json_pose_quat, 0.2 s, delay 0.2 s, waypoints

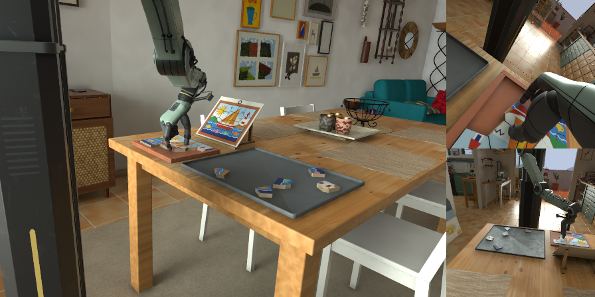R 272 500 36, 14 6 -99, -93 -33 -15, 36, tips 19 18 149, 19 94 150, 8 53 79, -13 51 70. Base. Camera -23 -691 371, 36 89 -27, 93 -36 5
{"arm": {"position": [0.272, 0.500, 0.036], "rotation": [0.063, -0.813, 0.577, -0.041], "gripper": 0.036, "thumb": [0.019, 0.018, 0.149], "index": [0.019, 0.094, 0.150], "middle": [0.008, 0.053, 0.079], "ring": [-0.013, 0.051, 0.070]}, "base": [0.000, 0.000, 0.000]}

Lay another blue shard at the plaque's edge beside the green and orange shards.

{"arm": {"rotation": [0.060, -0.816, 0.573, -0.044], "gripper": 0.038, "middle": [0.008, 0.053, 0.087], "ring": [-0.013, 0.050, 0.076]}, "base": [0.000, 0.001, 0.000]}
